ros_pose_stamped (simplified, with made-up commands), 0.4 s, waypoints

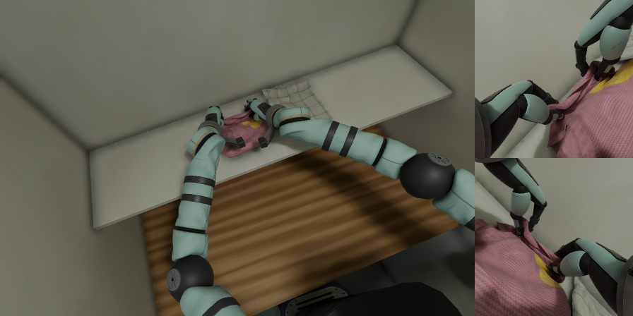R 684 119 386, 38 20 -90, 88 21 42, 2, tips 12 47 101, 16 62 105, 3 62 105. L 698 215 393, 41 -17 -90, -90 12 -43, 0, tips 14 -33 105, 18 -45 106, 6 -46 105. Base. Camera 182 242 1003, 52 -6 -85, -28 -95 -11
right_pose: {position: {x: 0.6838, y: 0.1190, z: 0.3856}, orientation: {x: 0.594, y: 0.773, z: 0.202, w: 0.091}}
right_gripper: {position: 0.0018}
right_thumb: {thumb_x: 0.0120, thumb_y: 0.0475, thumb_z: 0.1013}
right_index: {index_x: 0.0162, index_y: 0.0616, index_z: 0.1053}
right_middle: {middle_x: 0.0033, middle_y: 0.0622, middle_z: 0.1050}
left_pose: {position: {x: 0.6980, y: 0.2153, z: 0.3927}, orientation: {x: -0.631, y: 0.742, z: -0.201, w: 0.102}}
left_gripper: {position: 0.0000}
left_thumb: {thumb_x: 0.0136, thumb_y: -0.0332, thumb_z: 0.1050}
left_index: {index_x: 0.0182, index_y: -0.0454, index_z: 0.1065}
left_middle: {middle_x: 0.0056, middle_y: -0.0456, middle_z: 0.1046}
base: {forward: 0.0000, left: 0.0000, turn_left: 0.000}

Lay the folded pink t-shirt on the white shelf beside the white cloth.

right_pose: {position: {x: 0.6866, y: 0.1205, z: 0.3813}, orientation: {x: 0.592, y: 0.772, z: 0.211, w: 0.096}}
right_gripper: {position: 0.0215}
right_thumb: {thumb_x: 0.0131, thumb_y: 0.0229, thumb_z: 0.1044}
right_index: {index_x: 0.0177, index_y: 0.0604, index_z: 0.1054}
right_middle: {middle_x: 0.0033, middle_y: 0.0619, middle_z: 0.1050}
left_pose: {position: {x: 0.6992, y: 0.2163, z: 0.3872}, orientation: {x: -0.628, y: 0.741, z: -0.209, w: 0.113}}
left_gripper: {position: 0.0133}
left_thumb: {thumb_x: 0.0126, thumb_y: -0.0243, thumb_z: 0.1044}
left_index: {index_x: 0.0172, index_y: -0.0547, index_z: 0.1055}
left_middle: {middle_x: 0.0039, middle_y: -0.0566, middle_z: 0.1054}
base: {forward: 0.0000, left: -0.0001, turn_left: 0.000}
